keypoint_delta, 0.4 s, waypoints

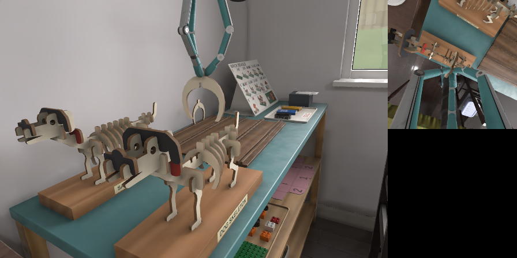R 17 38 519, 0 100 3, 58 -2 81, 4, tips 0 -12 200, 6 1 199, -6 2 200. Base. Camera 342, -1 29 96, 100 5 0

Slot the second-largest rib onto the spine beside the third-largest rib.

R483594453494500496498500504t500518493i496487496m504488497 B500500500
